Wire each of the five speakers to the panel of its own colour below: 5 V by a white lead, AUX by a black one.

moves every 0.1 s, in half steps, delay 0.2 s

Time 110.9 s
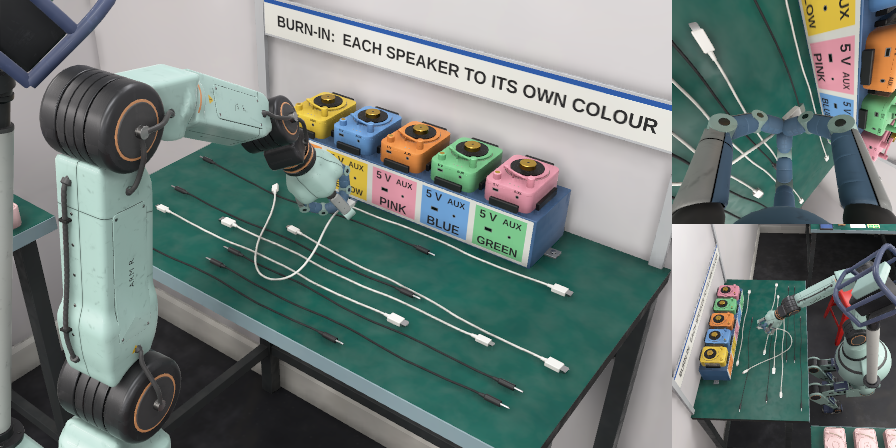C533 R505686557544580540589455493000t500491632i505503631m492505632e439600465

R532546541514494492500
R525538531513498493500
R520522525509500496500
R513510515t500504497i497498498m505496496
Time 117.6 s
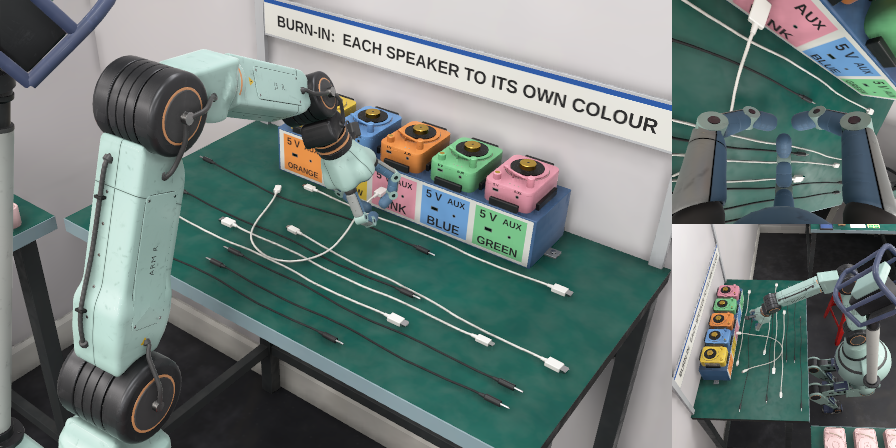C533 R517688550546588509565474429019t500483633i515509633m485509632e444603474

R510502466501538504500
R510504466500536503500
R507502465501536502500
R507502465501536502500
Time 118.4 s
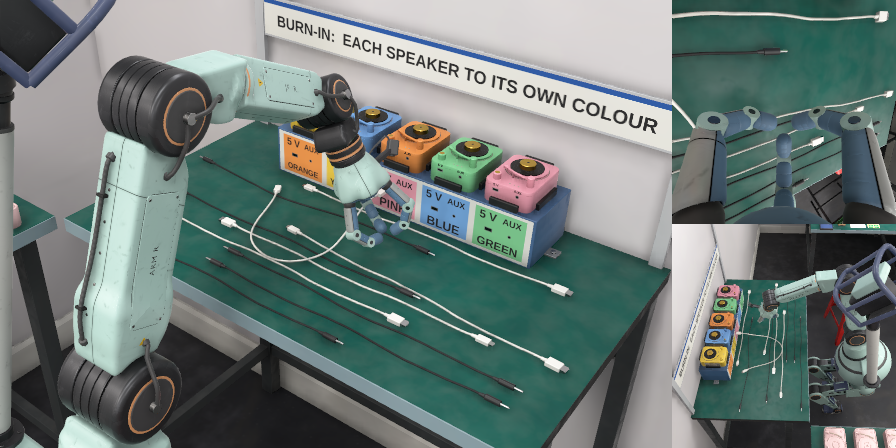C533 R520689534542590487517478404019t500483633i515509633m485509632e445604475

R505506467497536500500
R506524471500532500500
R506544474500528500500
R503550483500516500500
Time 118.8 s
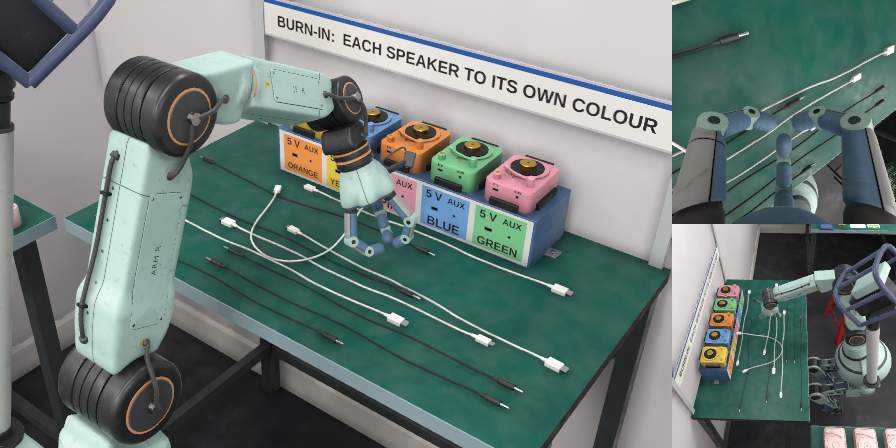C533 R521691526537590476491478403019t500483633i515509633m485509632e447604477

R501542494
R500524500
hold
hold
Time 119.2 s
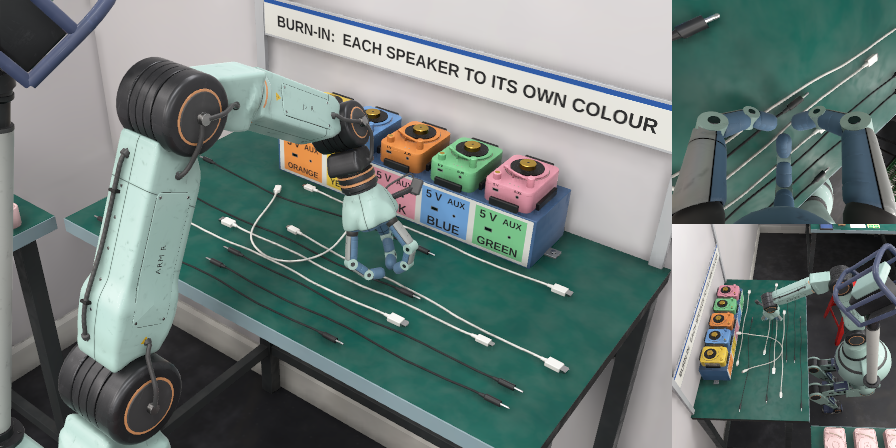C533 R522700524535590474484478404019t500483633i515509633m485509632e449606480

hold
R510506490500502500500t500501500i499499500m501500500
R519512482
R520518480498502501500t500503499i496498498m503498498
R517522486498502501500t500501500i499500500m500499500
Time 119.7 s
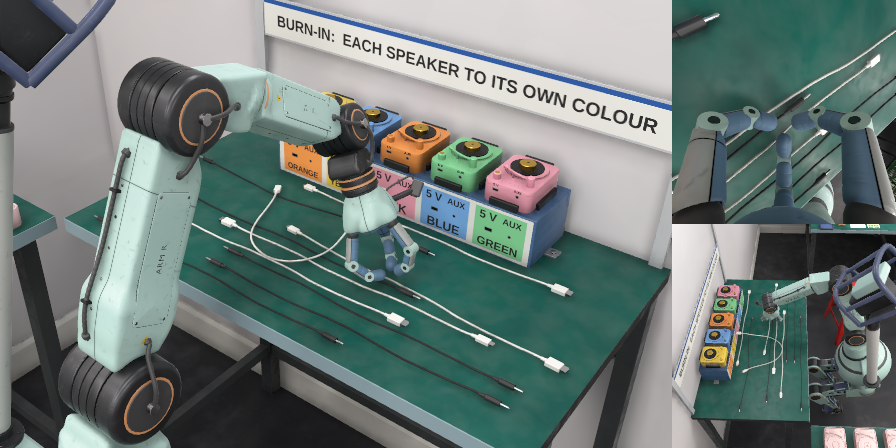C533 R523700523535590473483478404018t500483633i515509633m485509632e450606480

R509522491500502500500i499500500m501500500
R502518496m500500501
R500510500
Rt500499501
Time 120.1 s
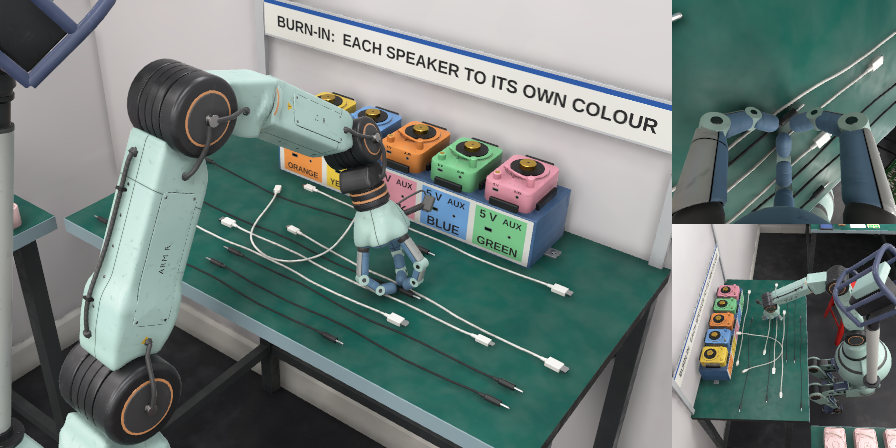C533 R526705520534590473482478404015t500485632i513508632m486508632e452607481

hold
Rt500498502
hold
R501504502
R502502503
R502502503t500497503
hold
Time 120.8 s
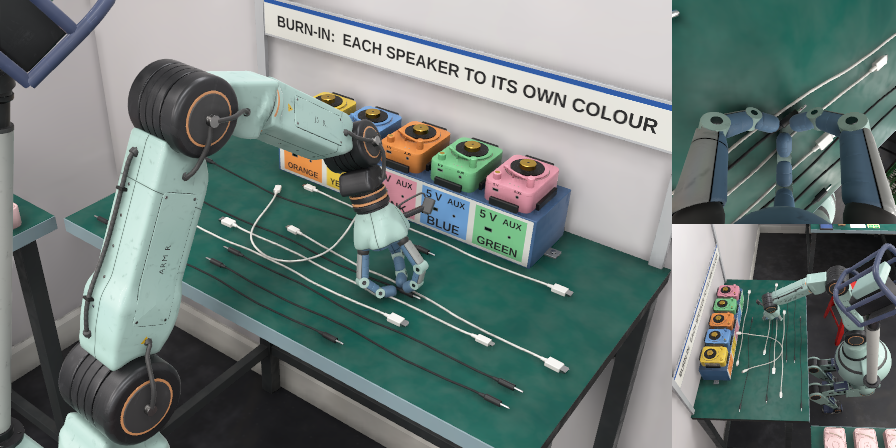C533 R526705520534590473482478404015t500486631i513508633m486508632e452607482

Rt500503502i496497500m504497500
Rt500504501
Ri496497500m504497500
R502504499t500501499i498499499m502498499
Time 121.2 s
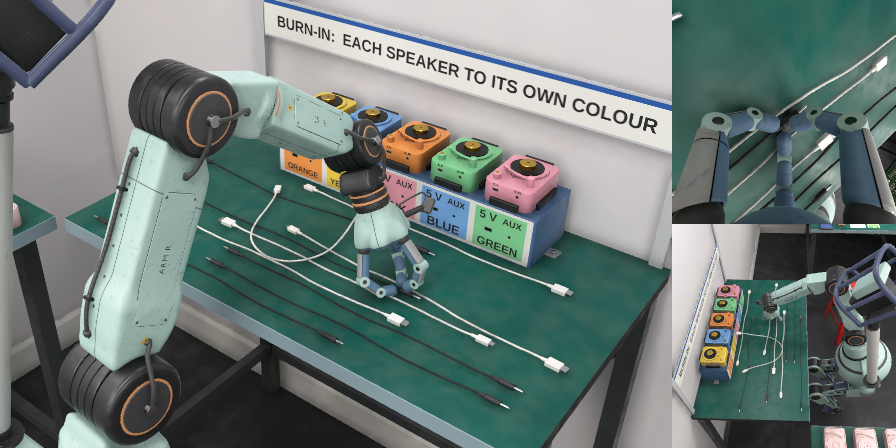C533 R526705521534590473482478404010t500488633i511506633m488507633e452607482

Rt500503498i495497497m505497497
Rt500505497i493496496m507496495
Rt500505497i493496496m507496495
hold
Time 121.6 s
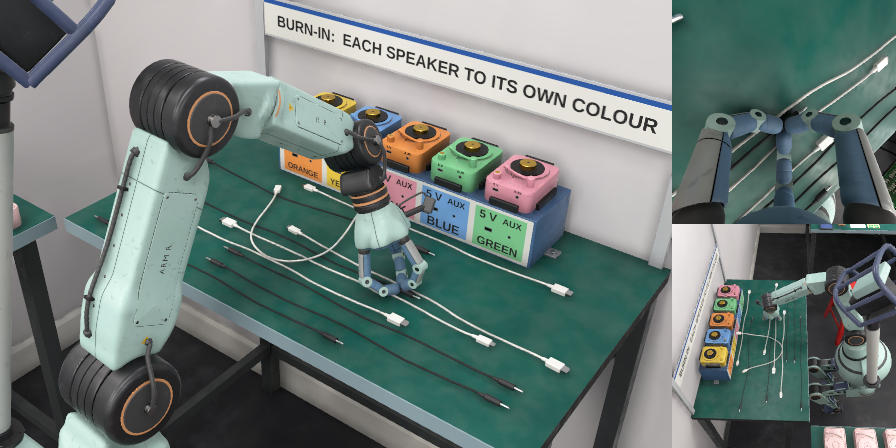C533 R526705521534590473482478404004t500490632i507504630m490506632e452607482

R500504500t500505497m507495495
hold
hold
Ri498499499m506496496
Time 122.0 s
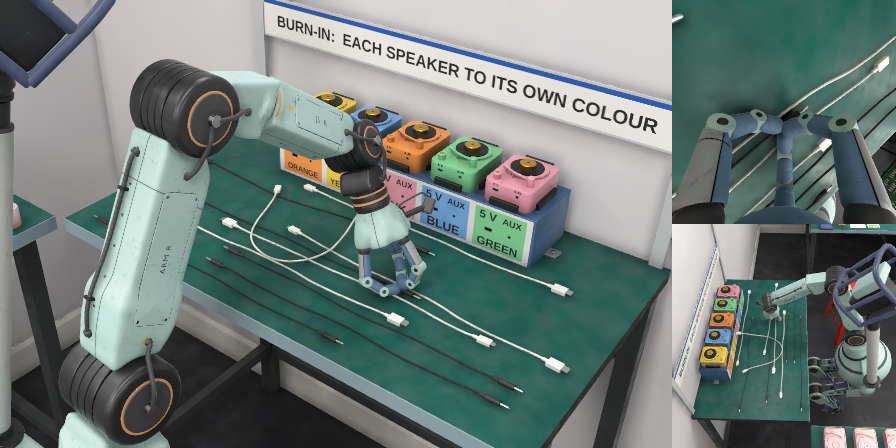C533 R526705521534590473482478404002t500490632i505503629m491506632e452607482

hold
R502498499t500504498i498499500
R500490500i498498499
R498478501t500505497i497498498m506495495
R497468502t500504498i498499499m504496497
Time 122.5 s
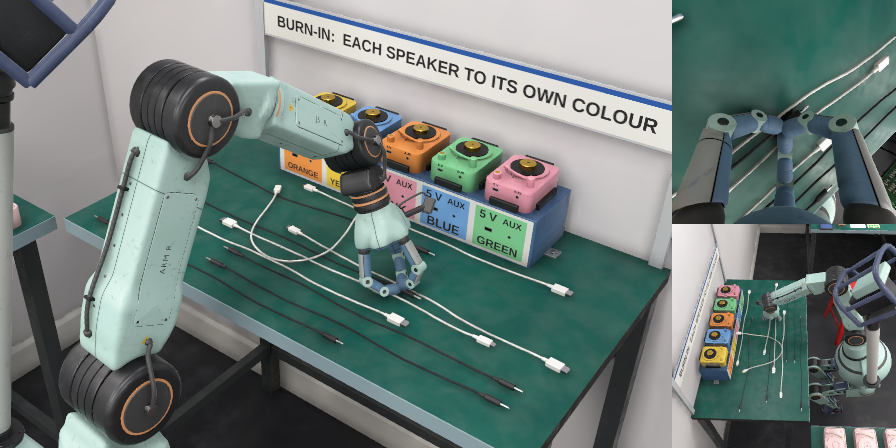C533 R527705521534590473482478404001t500491632i505503630m492506632e452607482

R495466503
R495468503
R497480502
hold
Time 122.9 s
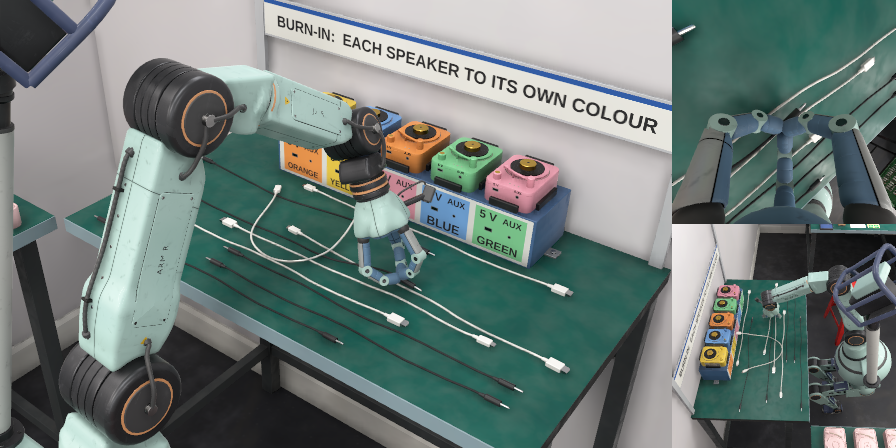C533 R526698521534590473482478404001t500491632i505503630m492506632e450606479

hold
hold
R490486510
R476472522500498500500
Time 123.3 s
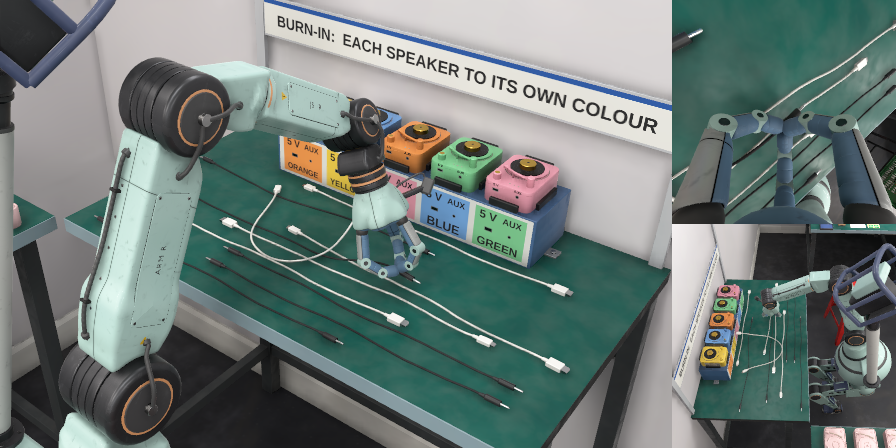C533 R525697521534590473482478404001t500491632i505503630m492506632e450606479

R461458535500490500500
R458454545500482500500
R472470543500472500500
R491490531500466500500t500504497i497498498m505496496
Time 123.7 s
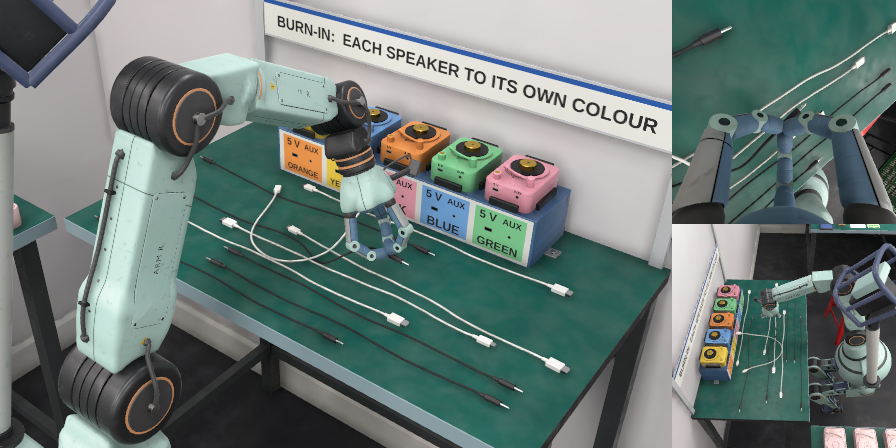C533 R518688529537590475489478403001t500491632i505503630m492506632e447604477

R500500527500462500500t500504498i498498499
R501502526500462500500
R501502526501462502500
R500502524503464500500i497498499
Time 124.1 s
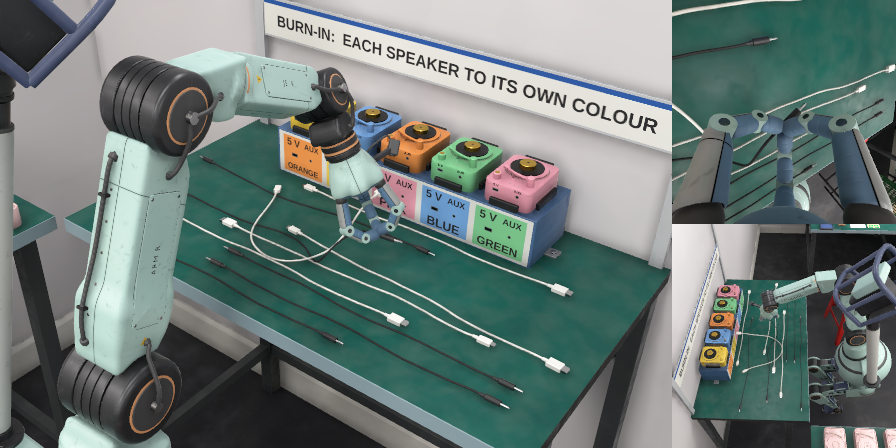C533 R517687536542590486515477404001t500491633i506503630m492506632e445604476

R500502524502464499500
R500502524500464497500
R500502524502462496500
R500500524503462498500
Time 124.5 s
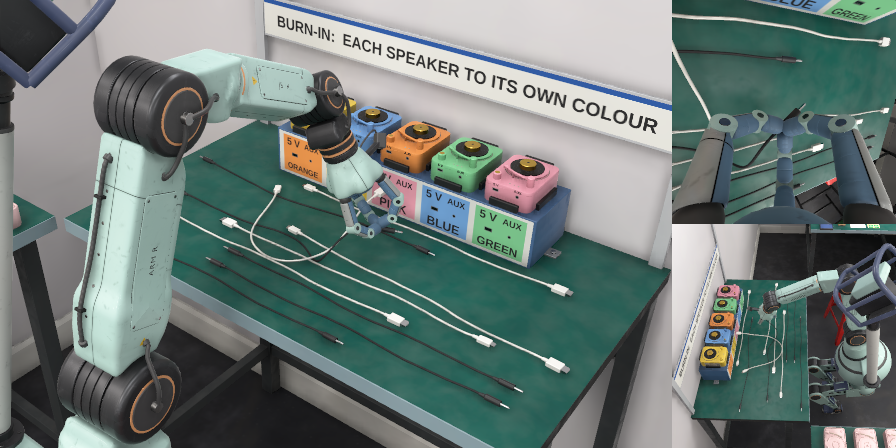C533 R518688542545589498541477412001t500491633i505503631m492506633e444603474

R499500526503462498500
R498500524504464495500
R496498522503464493500
R498498524504464495500
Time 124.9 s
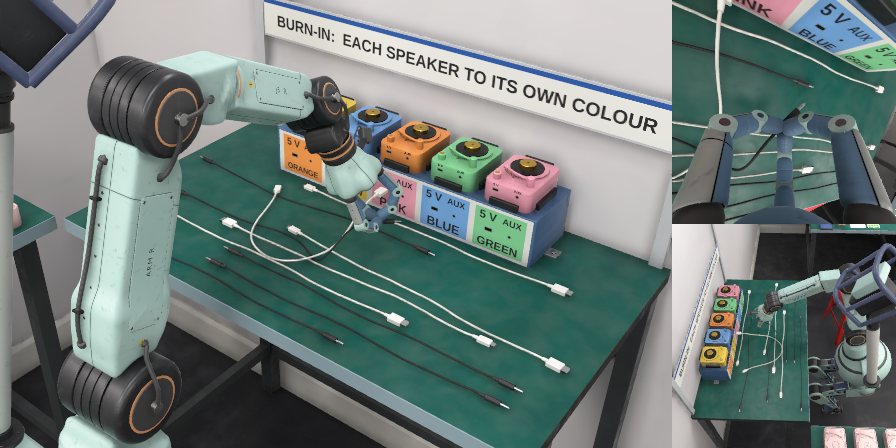C533 R517688547546588513564477427001t500491633i505503631m492506633e443602472

R498500524505464494500
R498498524505464494500
R496498522504464492500
R495500523504464492500
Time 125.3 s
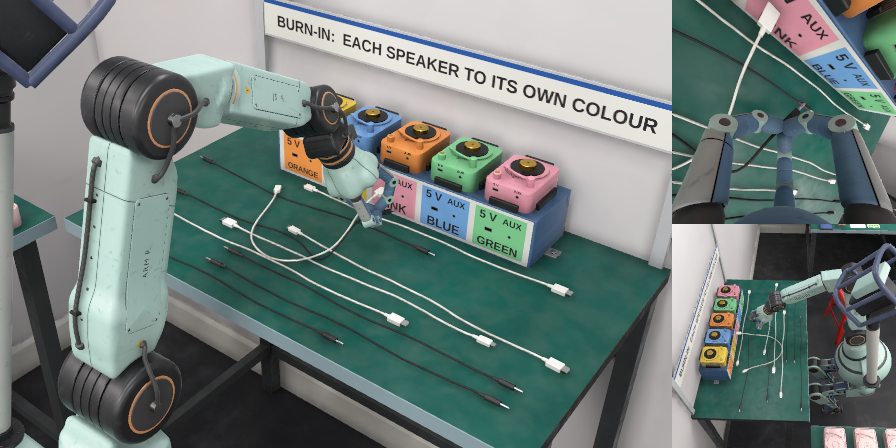C533 R517687553545585527580475446001t500491633i505503631m492506633e442602470

R497502527505464494500
R503508528505466494500
R511526529502478496500
R519540533500490497500
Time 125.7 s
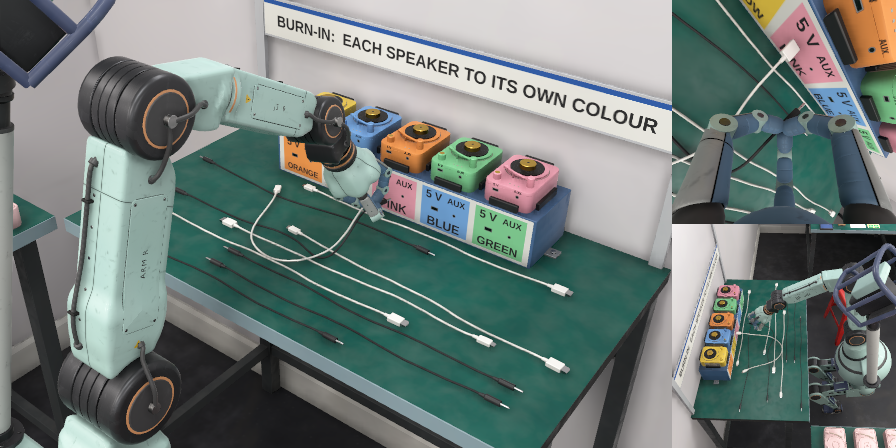C533 R516688559540582542590472468001t500491633i505503631m492506633e442602470

R522536534
R520522528
R510508515
R503502505
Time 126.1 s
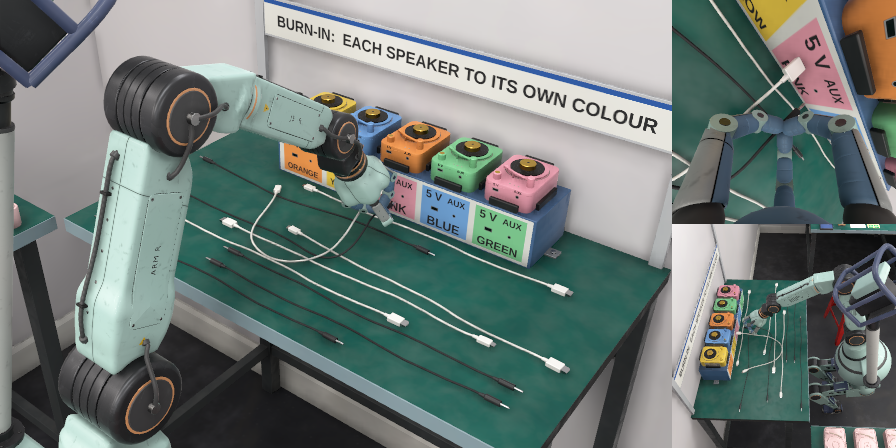C533 R521695566539581543591471472001t500491633i505503631m492506633e448605478

hold
hold
hold
hold
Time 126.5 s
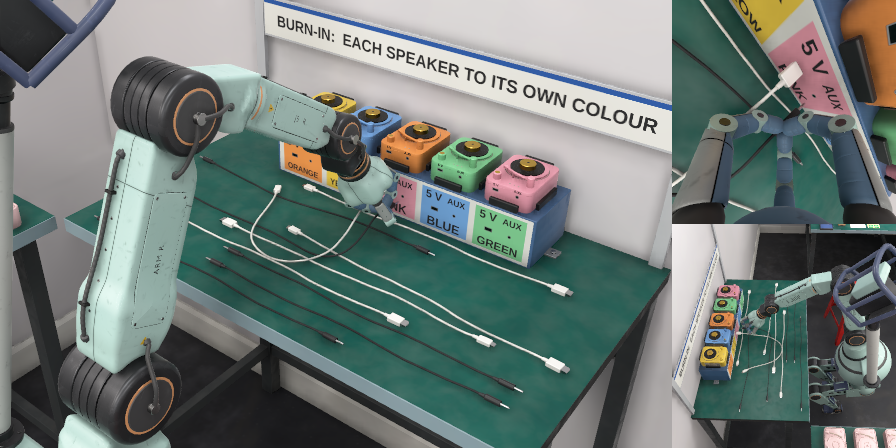C533 R521695567539581543591471472001t500491633i505503631m492506633e448605478

hold
hold
R500500500502498499500
R500498497506496495500
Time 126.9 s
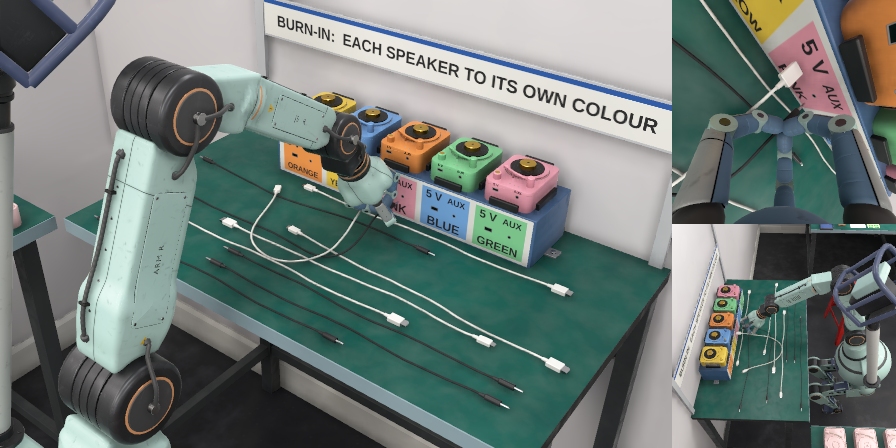C533 R521695567539581543591471472001t500491633i505503631m492506633e448605478

R502498499510494493500
R505498504508494494500
R509498509505498497500
R507500510
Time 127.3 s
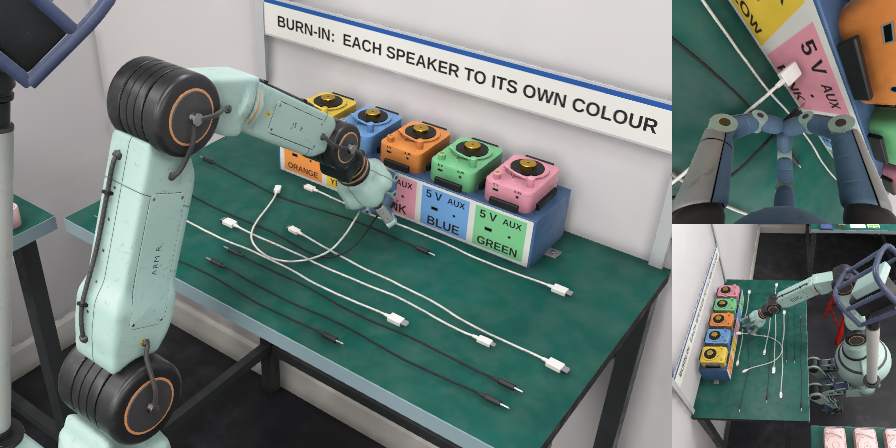C533 R522695567541577549591469474001t500491633i505503631m492506633e447604477

R506500508
R505500506
R503502505
R503502505
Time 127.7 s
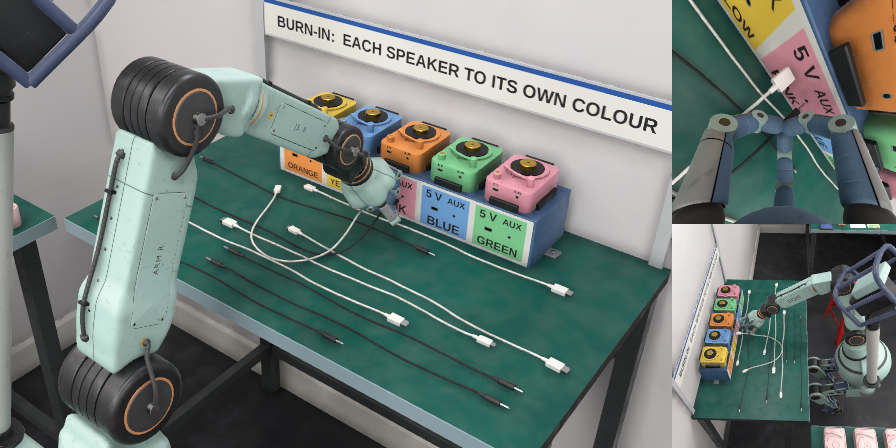C533 R523695569541576550591468473001t500491633i505503631m492506633e448605478

R505502504
R506500505
R505500506
hold
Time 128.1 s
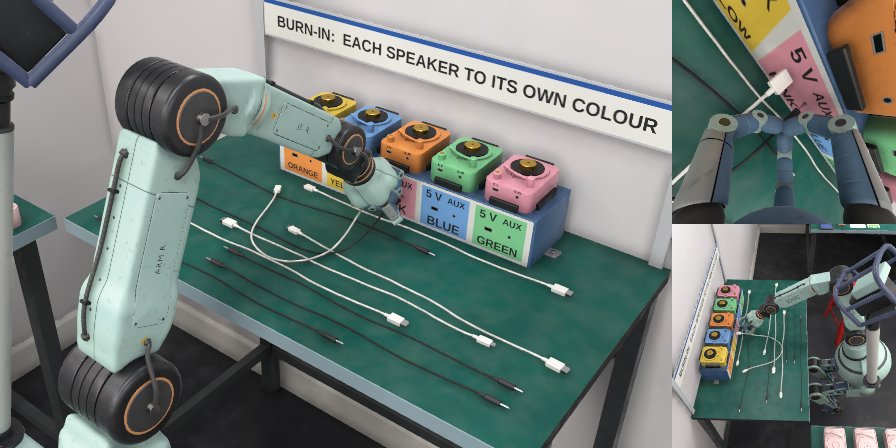C533 R524695569541577550591468474001t500491633i505503631m492506633e449606479

R501500502
hold
hold
Rt500507496i494496496m509494494
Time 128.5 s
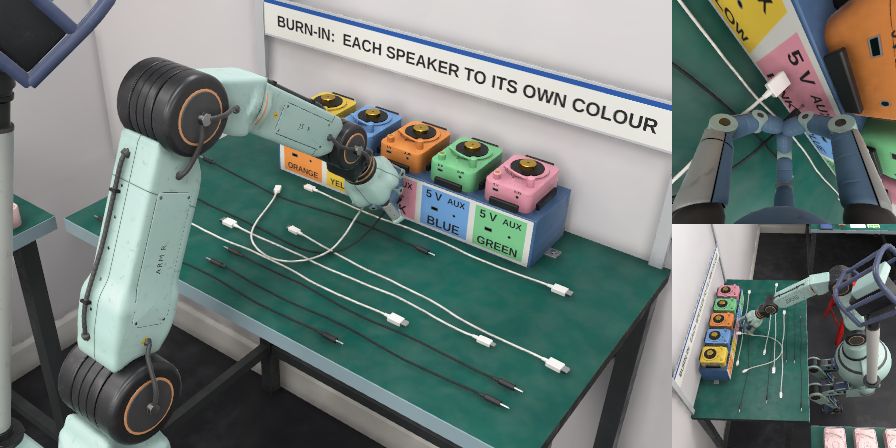C533 R524695570541576550591468474001t500491633i505503631m492506633e449606480

R501500502t500510493i491494492m512492490
R503500505i490494492m513492490
R506500508t500511491i488493490m515491487
R508500511t500513491i487492489m516490486
R508500511t500514489i485491487m518489484
R509502513
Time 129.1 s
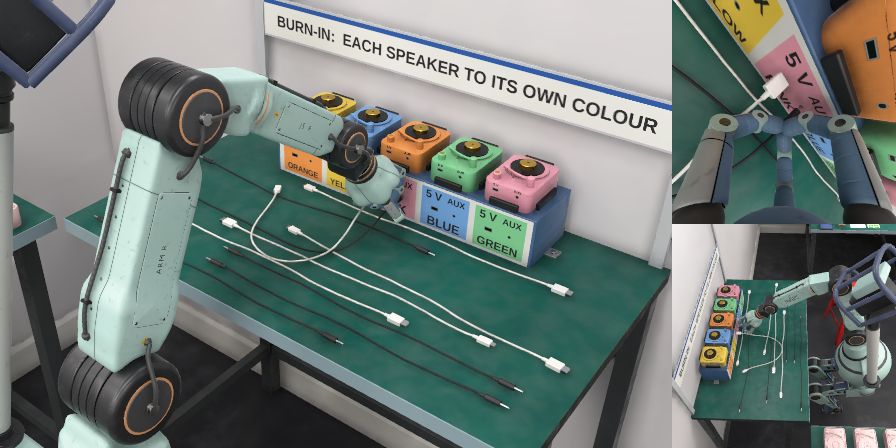C533 R525695571541576550591468474000t500491633i505503631m492505633e450606480

R513502515
R514502517
R512504516
R512504516
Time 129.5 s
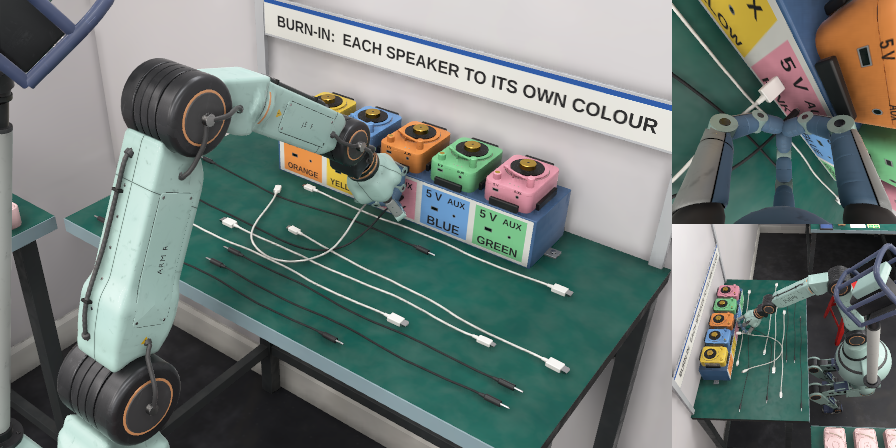C533 R526694572541577549591468474000t500491633i504503630m491505633e451607481

hold
hold
R506504508t500512492i489494491m515492488
R501504502t500510494i492495494m513493491
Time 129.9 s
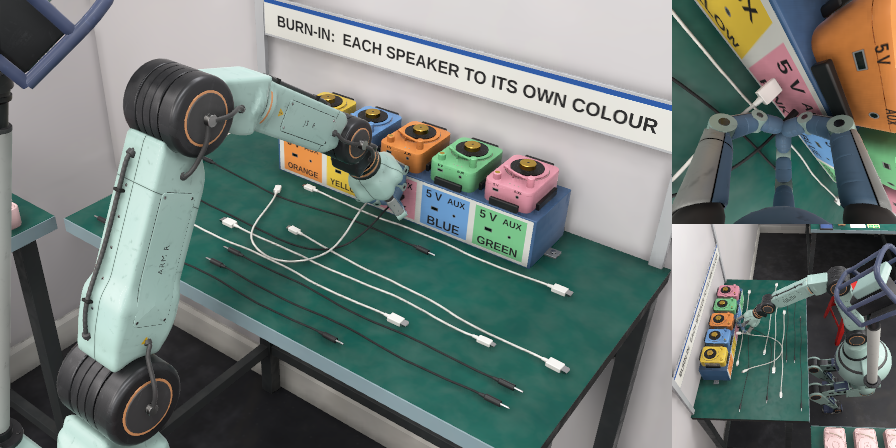C533 R526694572541577549591468474000t500491633i504503630m491504633e451607482

R498504497t500509495i493496495m511494492
R495504494t500507495i495496496m510495493
Rt500507496i495497497m508495494
Rt500506496i495497497
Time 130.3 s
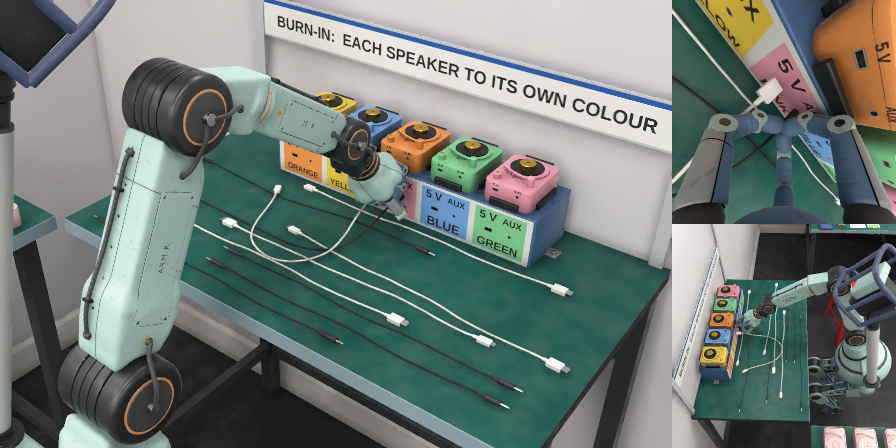C533 R526694572541576550591468473000t500492633i505504631m492505633e450606481

R498504497i496497497m507495495
Rt500505496
Ri496497497m506495495
R497504495t500503497i498498498m504496496
R494502492t500498499i503501500m499499498
R491494487t500493499i508504501m494502499
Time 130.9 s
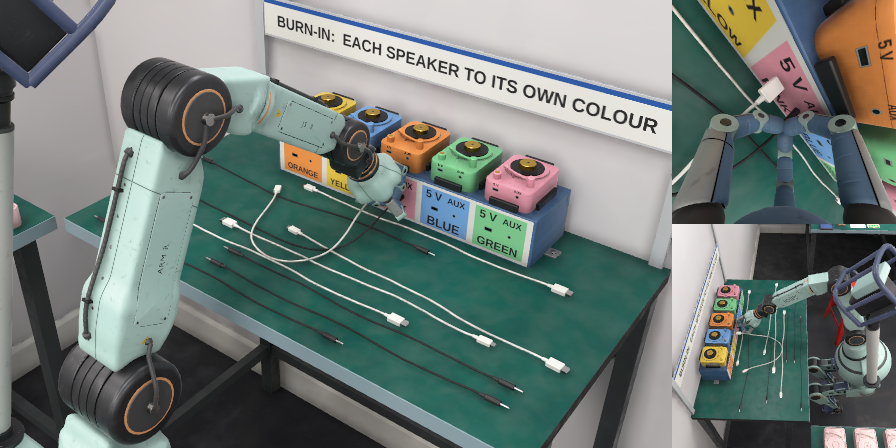C533 R525694571541576550591468473000t500492633i506504631m493506633e450606480

R487482482t500494500i506503502m495502500
R480468472495500506500t500494500i506504501m494503500
R479460464487502512500t500495500i505503500m495503500
R493468463487512512500t500490500i510506500m491505500
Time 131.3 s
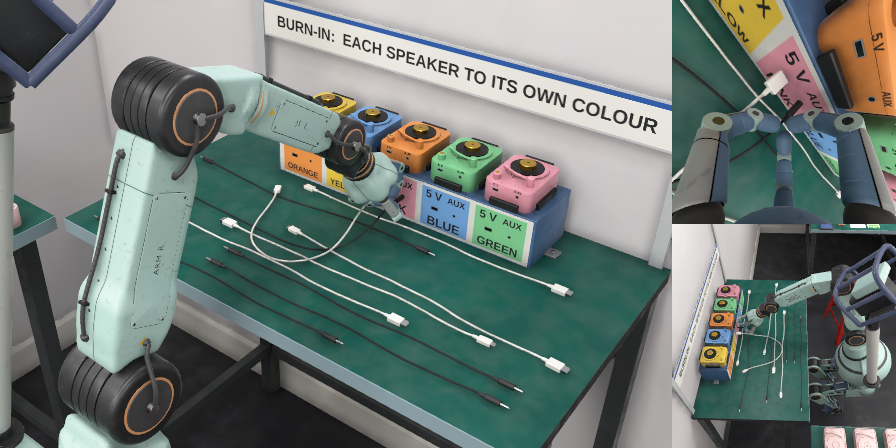C533 R522691567540578549592470474012t500485632i512507632m488507632e447604476

R513484463491526511500t500495500i505503500m495502500
R527494466494534509500t500487501i513507502m487507502
R532500469496536505500t500496500i504502500m496502500
R533502471497536502500t500489503i513507507m487508507
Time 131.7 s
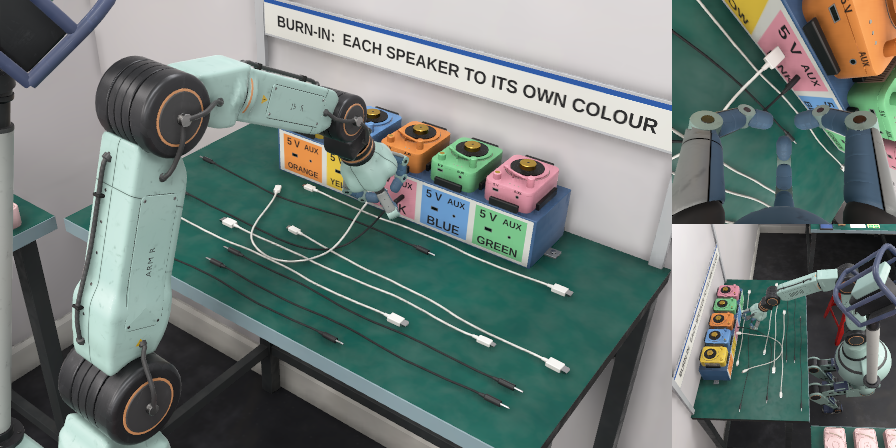C533 R524686559540584537589475461030t500477633i520512633m480511633e445603474

R533502471496538505500t500493503i507504503m493504503
R533502471496538505500t500487510i516509512m484509512
R533502471498536504500t500490508i506504505m494504505
R533502471498536504500t500485509i514508508m487508508
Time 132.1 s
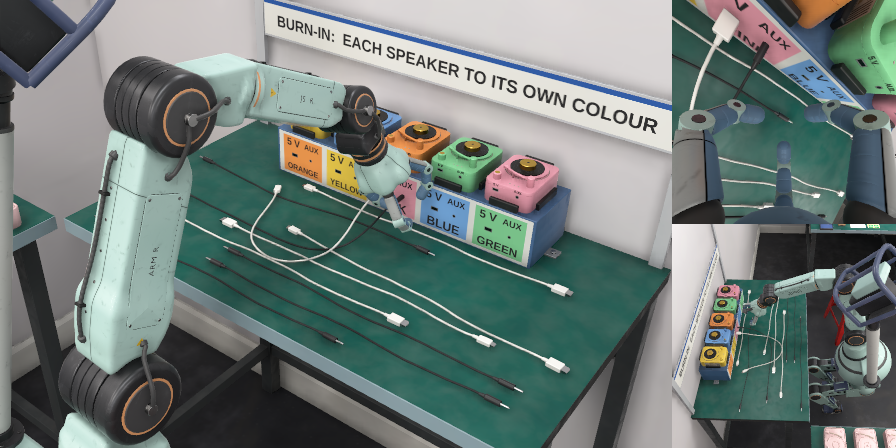C533 R531687552545586523575477438056t500465637i532518639m468518639e447604477

R533502471496536505500t500496503i500500502m500500502
R533502474497536507500t500491503i510506503m491505503
R532500472499536506500t500502500i498499501m502499501
R532502472500536507500t500489501i509505501m491505501
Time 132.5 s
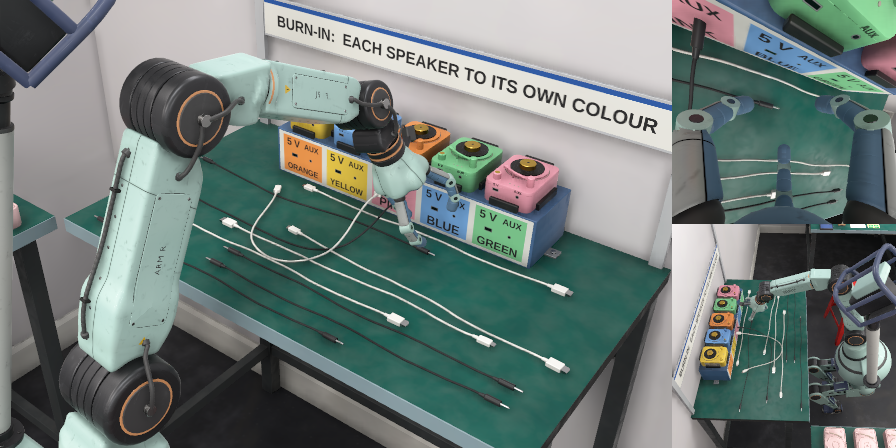C533 R538687545545589509557479420077t500454646i540523646m460523646e451606480

R532502472500536507500t500493500i504503500m495503500
R532500472501534509500t500481500i515509500m484509500
R532500472501534509500t500474500i522513500m478513500
R532500472500536510500t500476501i523513500m478513500
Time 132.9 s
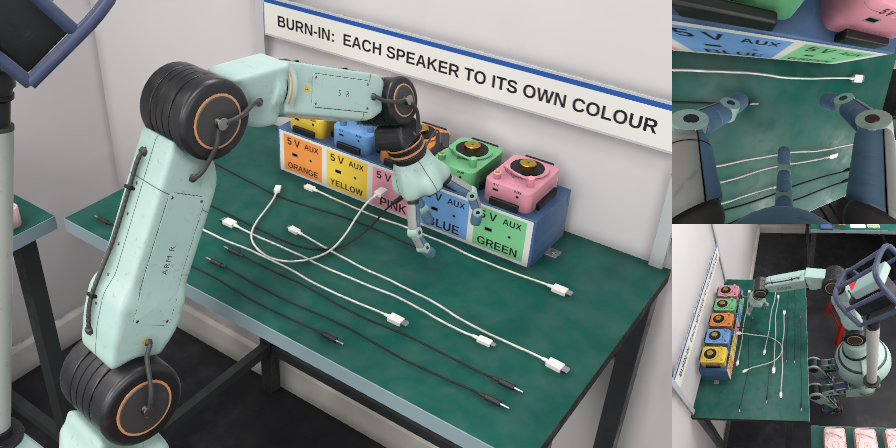C533 R545687539541591498535483408097t500443647i548528647m451528647e456609483

R532500472501536512500t500486500
R532500472504534512500t500494499i506503499
R529500472505534511500
R529500472505534511500
